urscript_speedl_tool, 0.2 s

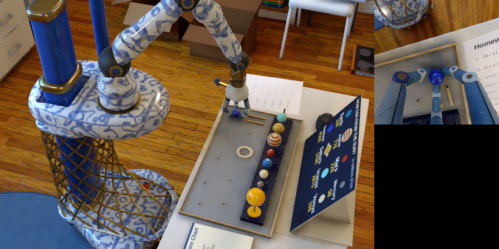R 155 1346 1472, 0 100 1, 91 0 42, 29, tips 0 -22 147, 19 11 147, -20 11 147. Camera 1378, -2 69 72, 100 3 0

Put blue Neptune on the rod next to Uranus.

speedl(in_tool([0.000, 0.000, 0.000, 0.00, 0.00, 0.00]), a=5)
rq_move(233)
set_thumb([0.000, 0.026, -0.011])
set_index([-0.034, -0.018, -0.018])
set_middle([0.030, -0.017, -0.016])
